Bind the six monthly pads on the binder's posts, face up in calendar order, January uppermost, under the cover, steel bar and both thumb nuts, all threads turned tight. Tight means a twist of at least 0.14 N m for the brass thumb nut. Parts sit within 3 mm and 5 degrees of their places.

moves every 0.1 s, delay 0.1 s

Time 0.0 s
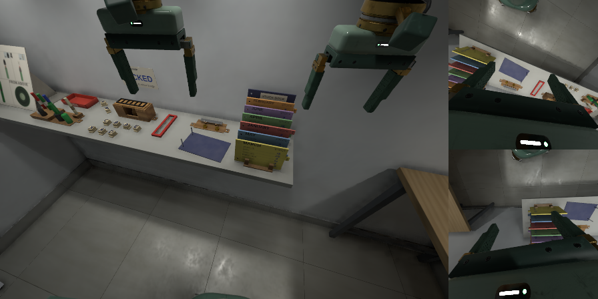C547 R557544323500600500400500509110e609501274 L469539330501600500400501509110e408497295 E505547

hold
B501501501
B504505502
R499500500 L499500500 B507511504
R498500501 B510516506
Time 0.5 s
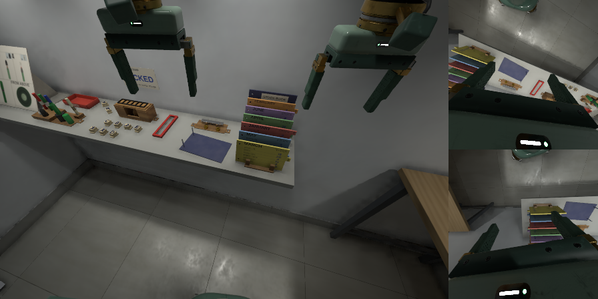C547 R557544323499600500400499509110e609501274 L469539330500600500400500509110e408497295 E505547

B513521509
B517526511
B519530512
B521533513
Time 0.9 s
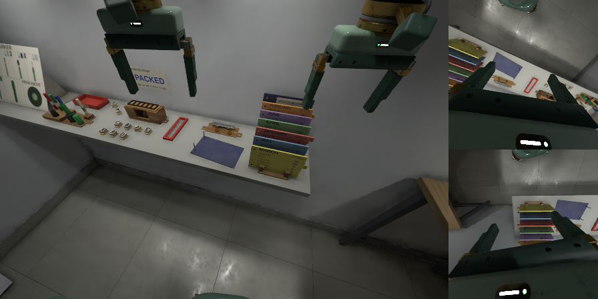C547 R557544323500600500400500509110e610501273 L469539330501600500400500509110e409497294 E505547

B523535514
B524537515
B525539515
B525539515
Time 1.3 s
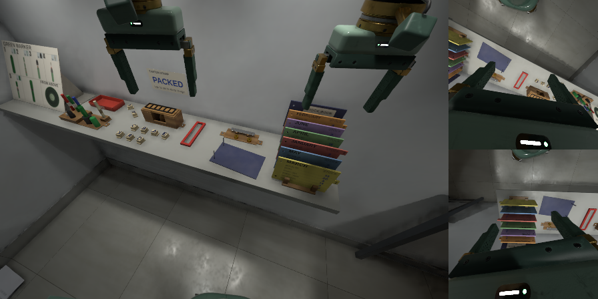C547 R557544323500600500400500509110e611501272 L469539330501600500400501509110e410497294 E505547

B524538515
B523536515
B522534514
L501499499 B520531513
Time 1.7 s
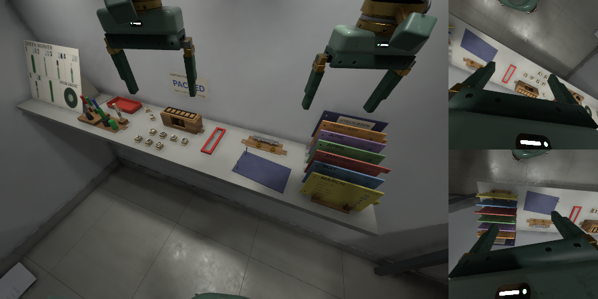C547 R557544323500600500400500509110e611501272 L469539330501600500400501509110e410497294 E505547

B518528511
B515523509
B511518507
B508513505
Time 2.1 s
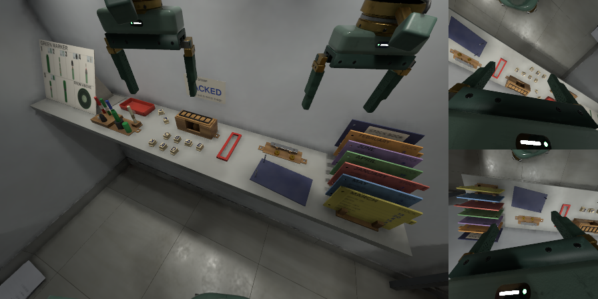C547 R557544323500600500400500509110e610501273 L469539330501600500400501509110e409497294 E505547

B505508503
hold
hold
hold
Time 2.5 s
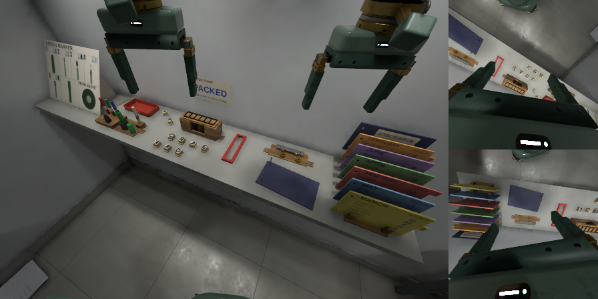C547 R557544323500600500400500509110e609501274 L469539330501600500400501509110e408497295 E505547

hold
hold
hold
hold
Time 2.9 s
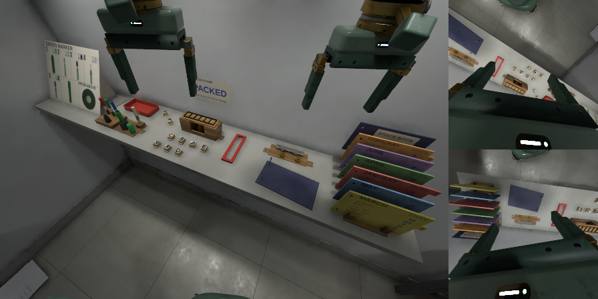C547 R557544323500600500400500509110e609501274 L469539330501600500400501509110e408497295 E505547

E499500
E486500
E459499
E426498
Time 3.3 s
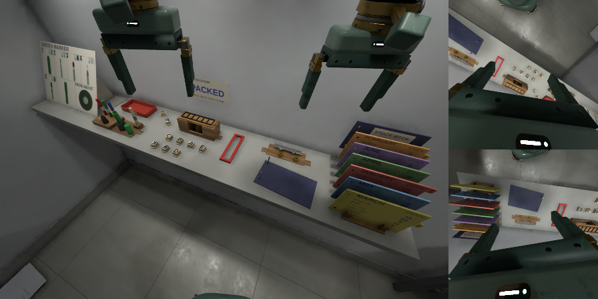C547 R554544325500600500400500506110e607501278 L466539329501600500400501506110e406497292 E503547

E398498
E386498
E393498
E418498
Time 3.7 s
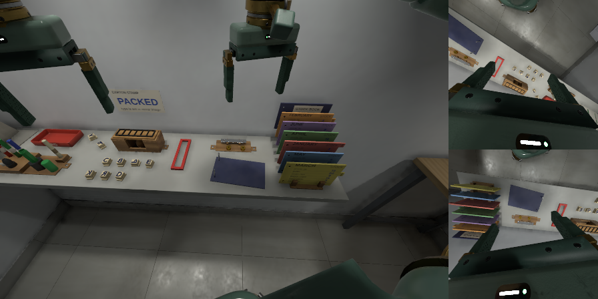C546 R511544338500600500406500465110e579501317 L429539306501600500406501465110e389497248 E479546

hold
hold
hold
hold
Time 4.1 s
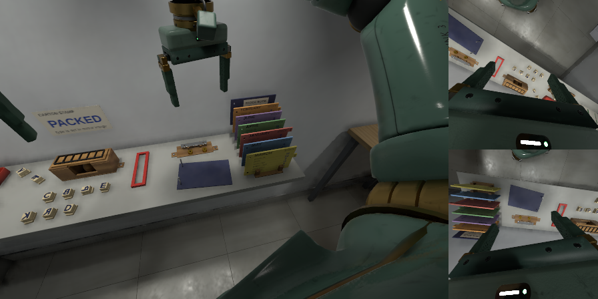C546 R487544338500600500416500446110e558501332 L414539289501600500416501445110e388498224 E467546

hold
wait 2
R504501502499504500460 L497501492504498494460
R508504506499509501460 L494504484508495487460
R510506508498513501460 L491506478513491482460
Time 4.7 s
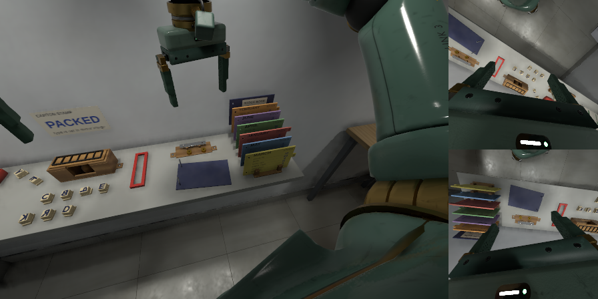C546 R488545338500600499415499447109e558501332 L414539288504600503417505444103e386499221 E467546

R513506510497515501460 L490506476516488479460
R516508513497518501460 L490508477517486479460
R518509515497520501478 L491510482517484480486
R518509515497521501500 L493512490516483481500
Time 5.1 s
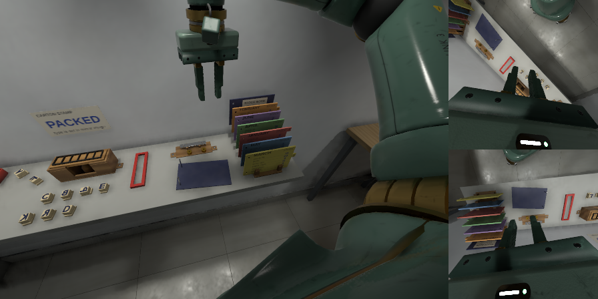C546 R493548343497600496405496468029e565505333 L410543278529592527434540437023e375514198 E467546

R519510516497521501500 L493514497516482481500
R519510516496521501500 L493516505517482482500
R518510516496522502500 L493517511518482483500
R518509516497521502500 L494517517519482484500
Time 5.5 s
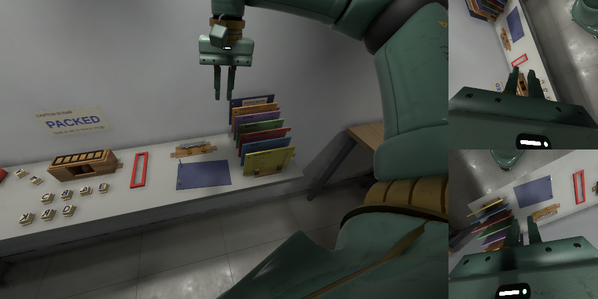C546 R501552350494599491400493500018e572511334 L406549277540571558466570437020e375529177 E467546

R519510516497521501500 L496518522520483483500
R518510516497521501500 L500518526522485484500
R517509516497521501500 L504517528523487485500
R514507512497517501500 L508513524519490488500
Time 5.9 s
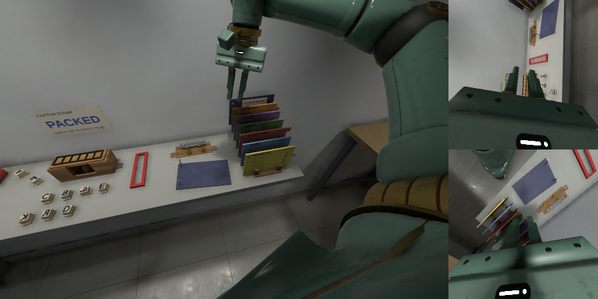C546 R509557357488599489406492532018e580516333 L404557286536541584499590457020e377536169 E467546

R511506509498512501500 L510510519515493492500e493498517
R509504508499510501500 L511508516513495493500e493494522
R509504508498511501500 L509507516512494494500
R511506510497514501500 L517511523514492493500
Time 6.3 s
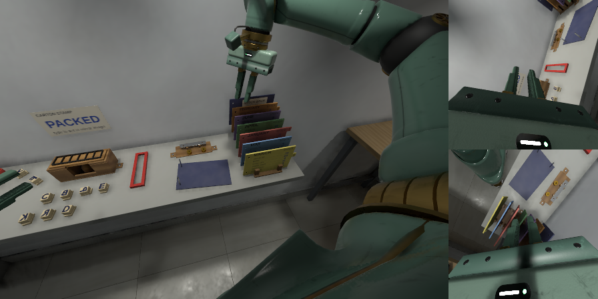C546 R514559362484598489415492551018e584519332 L408561295530513595516597481020e375537175 E467546

R515509514497518501500 L526516533516489492500
R518510517497521501500 L534519537514488493500
R519510517497521501500 L537520536509489496500
R518509516497521502500 L540518534506489500500
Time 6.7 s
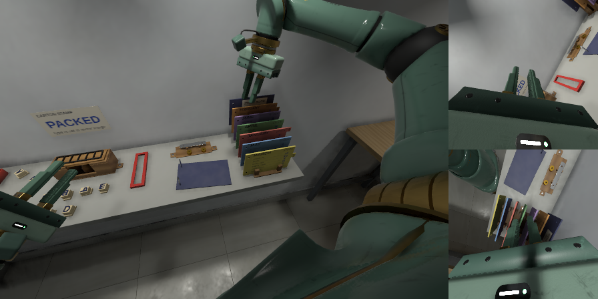C546 R520563367480597489431494572018e588522330 L418568308517491598527596505020e372544199 E467546

R518509516497522502500 L542517532504490502500e523533566
R518510516496521501500 L544517531503491504500e530532561
R517511516497519501500 L546516530503491506500e538535556
R514512513498517501500 L546515527507489508500e546541548
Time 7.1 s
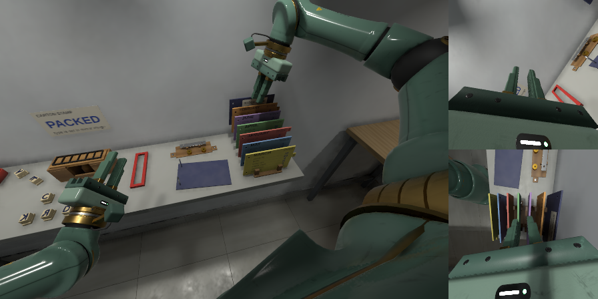C546 R528567375474596491457497590018e592526329 L436576322503484599523596515020e381558227 E467546

R512513510498514501500 L546516521511487511500e554547540
R507515506499508501500 L544517508516487513500e557550526
R503517503500503500500 L542519494521488513500e558550512
R500512500500501500500 L542519480524493513500e553545501
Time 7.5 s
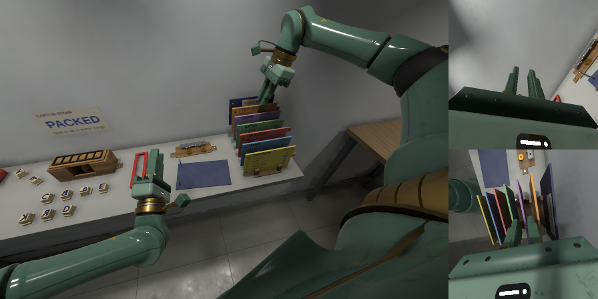C546 R533574379471595493477500597018e594529327 L455583331489468594503594533020e403578243 E467546

L542518469524498513500e545537494
R500500499 L538515468520501511500e534526493
L531512473515503508500
L518507484508503505500
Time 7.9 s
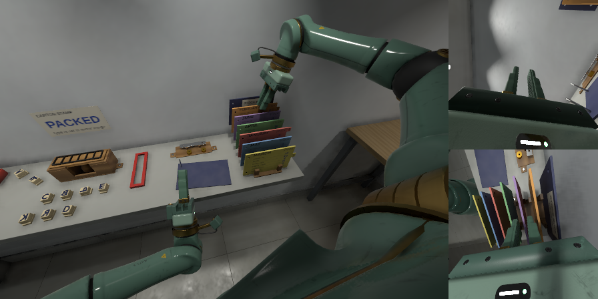C546 R533577380471595493478500597018e594530327 L472592320493437578485577561020e422594242 E467546

L507502494503502502500
hold
hold
hold
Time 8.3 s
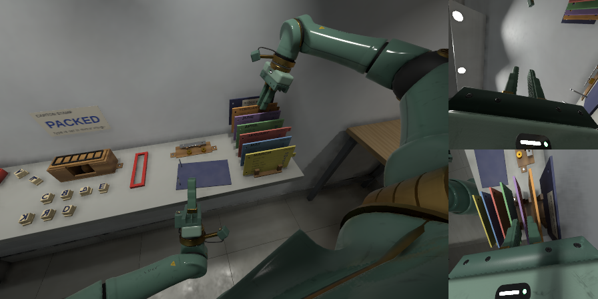C546 R533577380471595494477500597018e594530327 L477593316498431573483572567020e426596241 E467546

hold
hold
R500499499 L499499499
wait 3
R501510499
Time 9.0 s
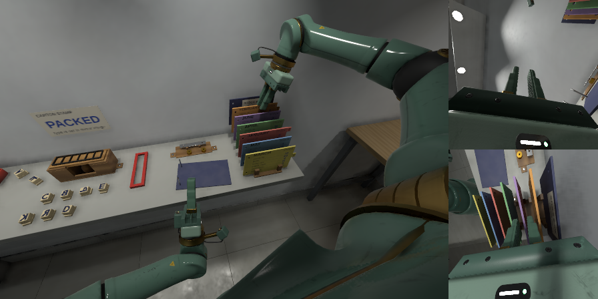C546 R533577380471595494477500597018e595530327 L477593316498431573483572567020e425596241 E467546

R501520499
R501523499 L500500500
R501520499
R500515499
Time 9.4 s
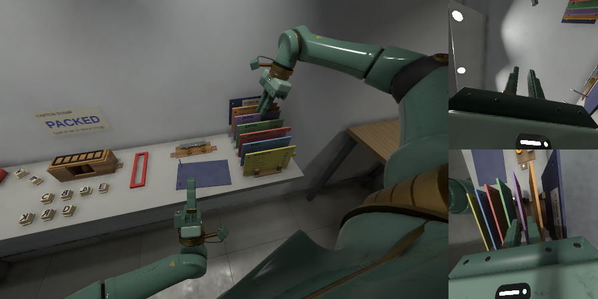C546 R533584379471595493477500597018e595532327 L477593316498431573483572567020e425596241 E467546

R500511499
R500506499
R500502500
hold
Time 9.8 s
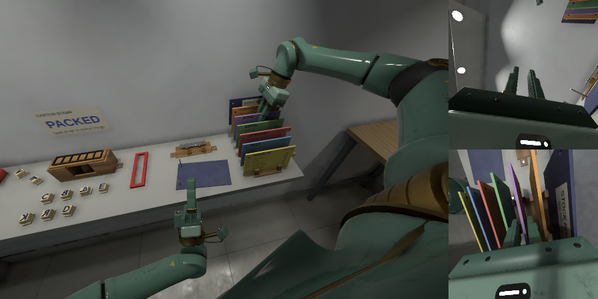C546 R533589379471596493477500597018e595534327 L477593316498431573483572567020e425596241 E467546

hold
hold
R500499500500500500482
hold
hold
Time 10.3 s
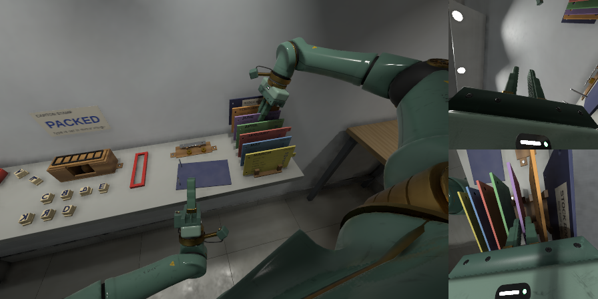C546 R533589379471595493477500597004e595534327 L477593316498431573483572567020e425596241 E467546

hold
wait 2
R501492500
R500483499
R495473498
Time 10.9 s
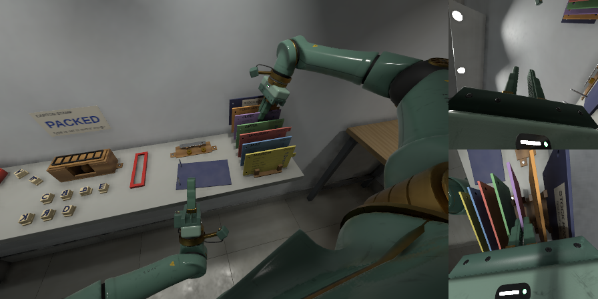C546 R534587379471595493478500597004e595533327 L477593316498431573483572567020e425596241 E467546

R489467497
R480460495
R474457493e485481507 Le500500500
R471457491
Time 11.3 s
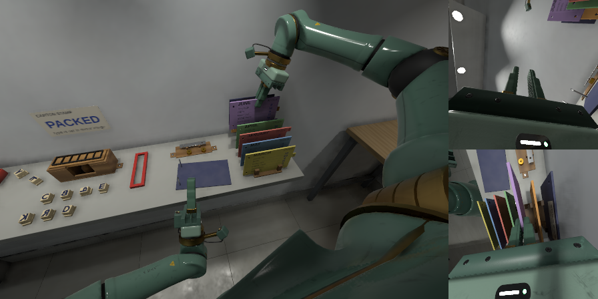C546 R527572378471595494477500597004e593529328 L477593316498431573483572567020e425596241 E467546

R471461489498500500500
R472471486495500499500
R473482482492500499500
R473495477487501499500
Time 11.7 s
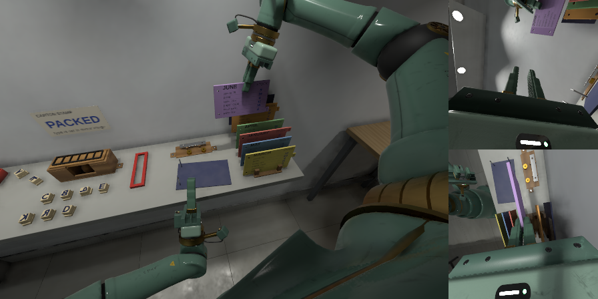C546 R515557373472595489478505597004e584521332 L477593316498431573483572567020e426596241 E467546

R474504472483501500500
R475513470481501500500
R475518468479501499500
R475521466478501499500
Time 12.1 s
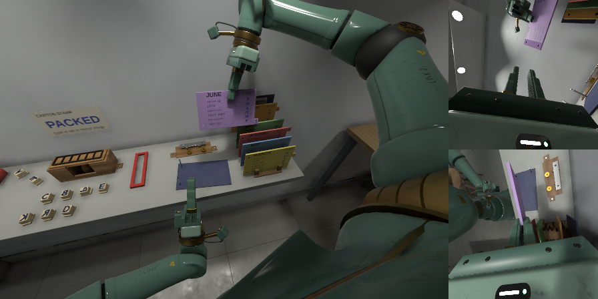C546 R504561361473590465479530593004e576522336 L477593316498431573483572567020e426596241 E467546

R474521466478502499500
R475520467479502499500
R476519467479501499500
R479515472482501499500
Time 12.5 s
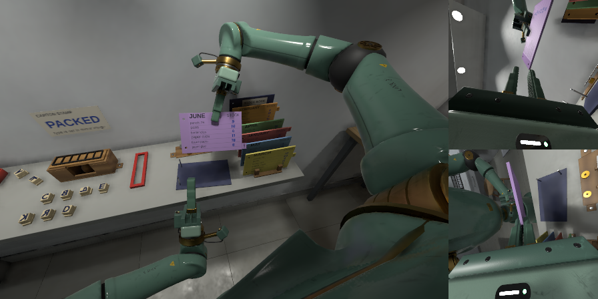C546 R492570347473575439482558579004e567530339 L477593316498432573483572567020e426596241 E467546

R484512479486501500500
R492506489492501500500
R498502496
hold
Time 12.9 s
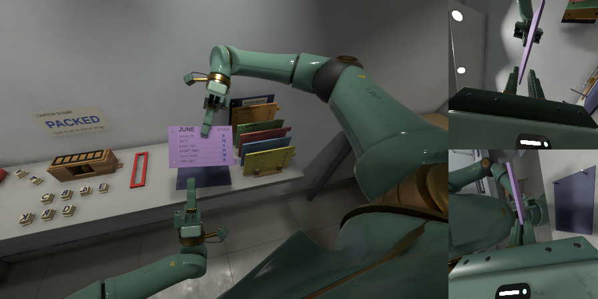C546 R486574339473563427483572568004e562536340 L477593316498432573483572567020e426596241 E467546

hold
hold
L500494508500498500500
L501489516500497501500
L501487517
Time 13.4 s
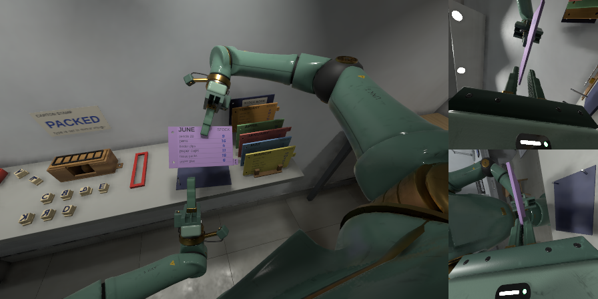C546 R487574339473563427483571568004e562536340 L477593317498431573483572567020e426595242 E467546

L500487515500499500500
L500488511
L500491508
L500495504
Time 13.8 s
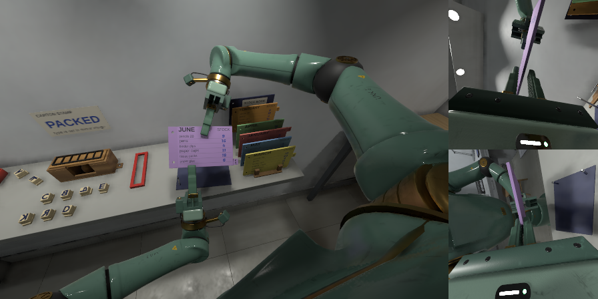C546 R487574339473563427483571568004e562536340 L477587324496431572481572567020e427593246 E467546

hold
hold
hold
hold
L500500500500500500480
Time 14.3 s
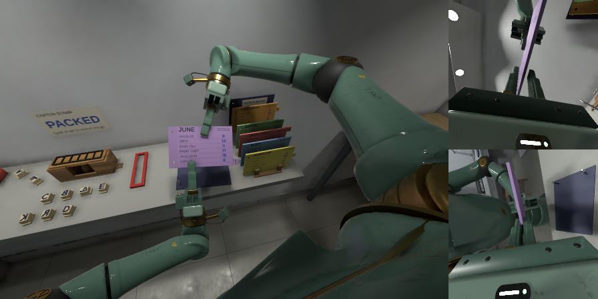C546 R487574339473563427483571568004e562536340 L477586325496431573481572567020e427592247 E467546

hold
hold
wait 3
R500499499500500500514
hold
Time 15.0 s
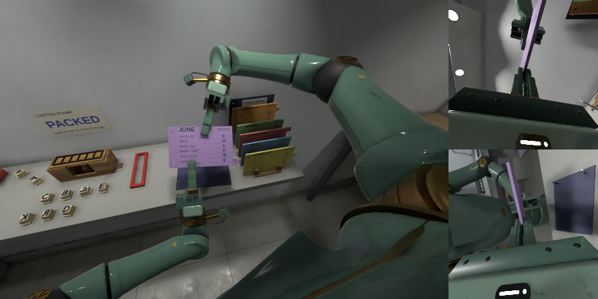C546 R487574339473563427483571568004e562536340 L477586325496431573481572567004e427592247 E467546

hold
hold
R501497502 L500500498
R503493507 L500503496
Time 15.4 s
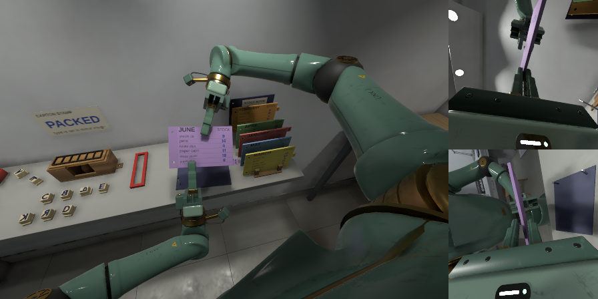C546 R487574339473563427483571568018e562536340 L477586325496431573481572567004e427592247 E467546

R505489512 L500506494
R508486516501500500500 L500508493498500499500
R514489517504500501500 L499508495495500498500e495500497
R523497514508499501500 L498508499492500498500
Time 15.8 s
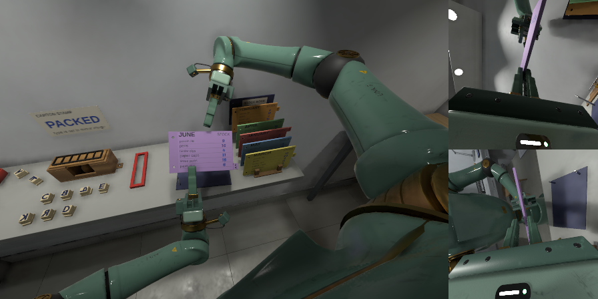C546 R489569345473564428483571569018e561534340 L477589323496433574481574565004e427594245 E467546

R532506510513499501500 L498508503489500497500
R539513507518499501500 L498509506486500496500
R544516506521499501500 L498509507485501496500
R545517506521498501500 L497508507484501496500
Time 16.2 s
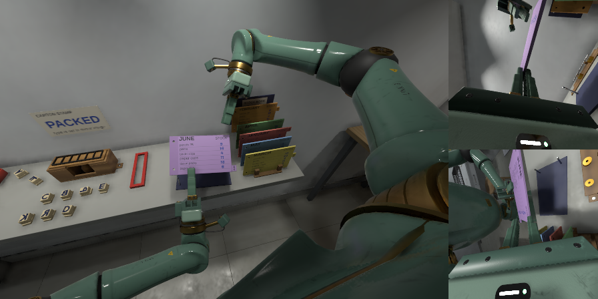C546 R504573350472578443481554582018e573532338 L475593325493448585485585550004e424593244 E467546

R545517506521498501500 L497508508484500495500
R544517506521499501500 L497509508484500495500
R545517506521499501500 L497509507484500496500e492492504
R545517506521498501500 L497509506484500496500
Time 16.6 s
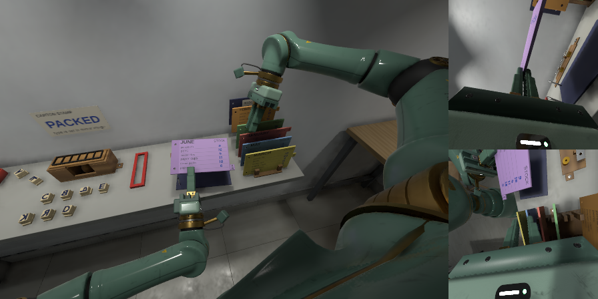C546 R523581352472591470479525595018e595533328 L474597328490471595492596528004e420591244 E467546

R539518505518499500500 L497510506485500496500
R528521504513499500500 L498510505487501496500
R517524503508499500500 L498511504489501496500
R507525501504500500500 L498512504491500497500
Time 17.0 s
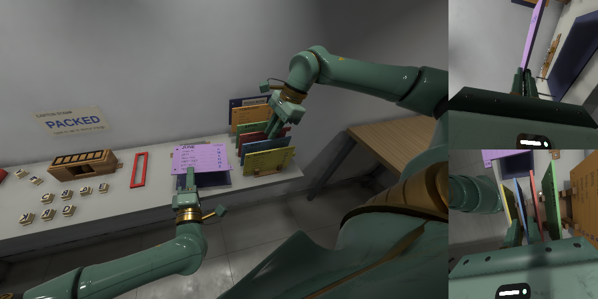C546 R538590355471595492477501597018e610536315 L473602331489493599498600507004e417588245 E467546

R502522499 L499512502494500498500
R500518499 L500511501
R500511500 L500509500500500500500
R500504500
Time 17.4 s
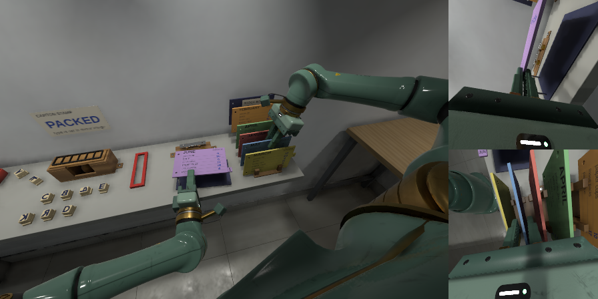C546 R539599355471596494477499597018e611537313 L473607332489500599500600500004e417588245 E467546

R500501499
L500499499
hold
hold
hold
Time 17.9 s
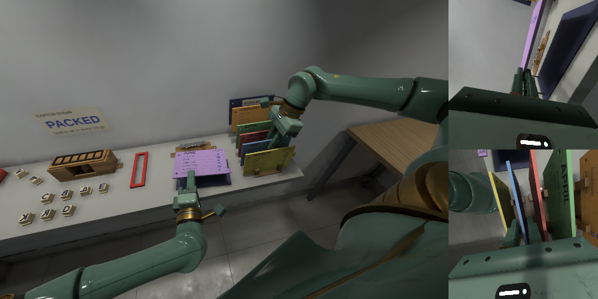C546 R539599355471596494477499597018e611537313 L472608332489500599500600500004e417589245 E467546

R500499499499500500500 L499501501500499501500
L498503502500498502500e502498504
L499504502e502498503
L499504501
L500505499
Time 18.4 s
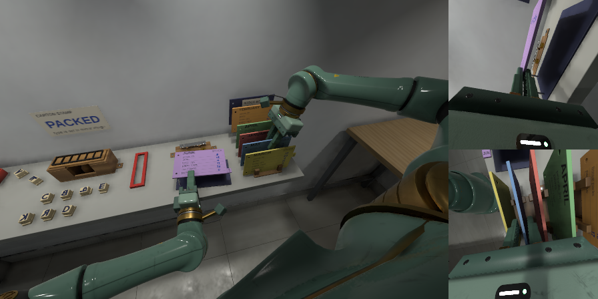C546 R539599354471596493477500597018e611537313 L472609332488500599498600500004e418588246 E467546

L500505499
L500505499
L500505499
L500505499
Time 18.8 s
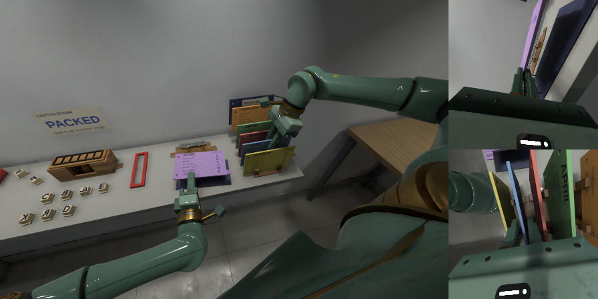C546 R539599354471596493477500597018e611537313 L472612332487500599498600500004e419589245 E467546

L500504500
L500505500
L500505500
L500505499
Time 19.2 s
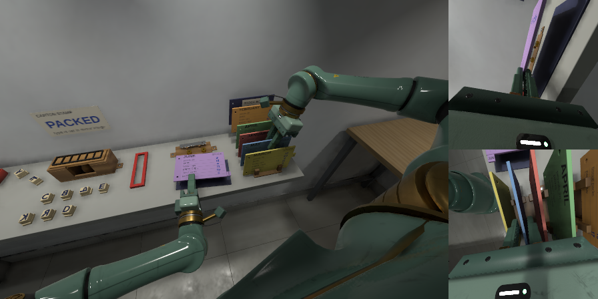C546 R539599354471596493477500597018e611537313 L472614332487500599498600500004e420590245 E467546

L500504499
L500504500
L500505500
L500505499
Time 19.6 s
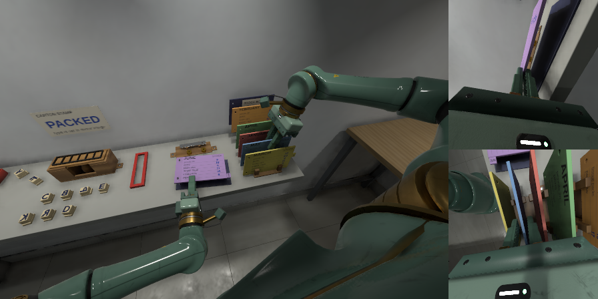C546 R539599354471596493477500597018e611537313 L472616332487500599498600500004e421591245 E467546

L500505499
L500505500
L500505500
L500505499
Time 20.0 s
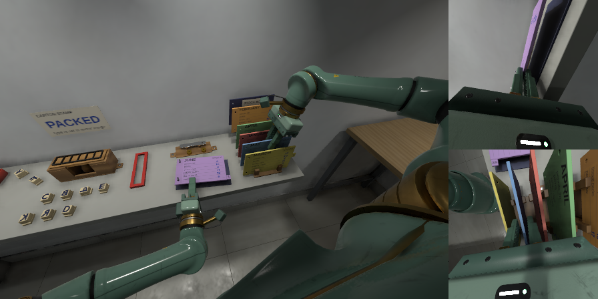C546 R539599354471596493477500597018e611537313 L472619332487500599498600500004e422592244 E467546

L500505499
L500505500
L500505500
L500505499
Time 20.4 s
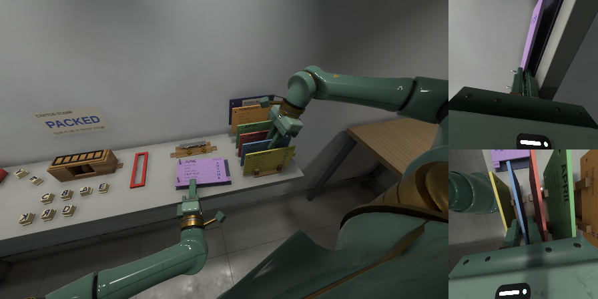C546 R539599354471596493477500597018e611537313 L472621332488500599498600500004e423592244 E467546

L500499500
hold
L500499499
L500500499
